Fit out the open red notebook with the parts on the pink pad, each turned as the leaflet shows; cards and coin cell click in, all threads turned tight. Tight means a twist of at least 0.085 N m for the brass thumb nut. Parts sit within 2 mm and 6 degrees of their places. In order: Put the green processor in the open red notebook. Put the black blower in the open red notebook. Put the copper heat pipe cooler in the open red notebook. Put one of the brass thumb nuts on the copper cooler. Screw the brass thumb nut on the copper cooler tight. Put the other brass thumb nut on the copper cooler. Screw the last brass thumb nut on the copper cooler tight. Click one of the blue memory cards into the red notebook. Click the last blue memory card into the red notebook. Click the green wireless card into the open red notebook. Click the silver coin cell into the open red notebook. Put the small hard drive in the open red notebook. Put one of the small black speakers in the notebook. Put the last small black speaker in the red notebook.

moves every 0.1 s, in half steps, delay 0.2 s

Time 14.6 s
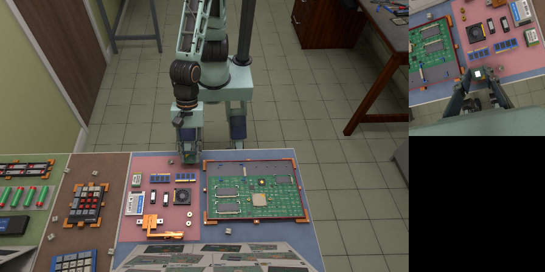C553 R487685369499593463400500503034e505566465

R556490462500548498500
R560496457500552498500
R566500455498556498500
R576500451498562500500e555518432
R586500446500570500500
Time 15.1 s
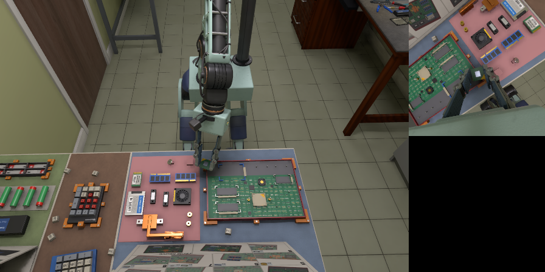C553 R502681360484593467410500544034e510568455

R588500442500574498500
R584502444498574498500
R582502446498568498500
R578506449498564500500
R562510459498552500500
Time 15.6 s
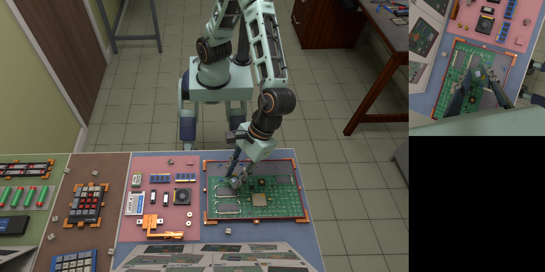C553 R525681345466593483456500590034e531580432

R551514468500540498500
R533514479500526498500
R517516487498516500500
R506512494498508500500
R502508498
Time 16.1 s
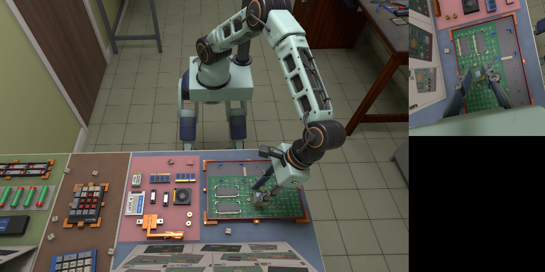C553 R539684336462592498494500600034e541594419

hold
R500504500
hold
hold
hold
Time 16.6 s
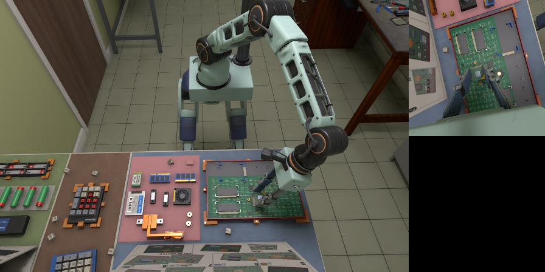C553 R540686336462592498497501600034e542595418

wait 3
R498502500502502500500
R498506500502502502500
R498508498
R498506498500500502500
R498506500
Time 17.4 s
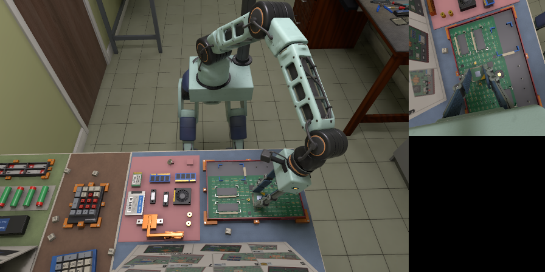C553 R539687336461592499497500600034e542596417

R500506500
R500506500
R500506500
R500510500
R500512500
R500500500
